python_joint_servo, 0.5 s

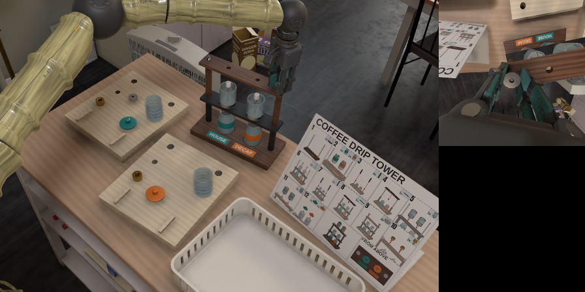R joints 105 0 -69 63 67 -79 162, 858 -644 1173, 0 0 -100, 64 77 0, 28. Torso joints 816. Base. Camera -209 -840 2089, 63 22 -75, 35 -94 2
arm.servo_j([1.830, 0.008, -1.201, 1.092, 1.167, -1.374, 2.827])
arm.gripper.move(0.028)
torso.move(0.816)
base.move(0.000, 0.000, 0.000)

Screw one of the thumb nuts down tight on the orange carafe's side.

arm.servo_j([1.869, 0.023, -1.129, 1.092, 1.083, -1.335, 2.702])
arm.gripper.move(0.041)
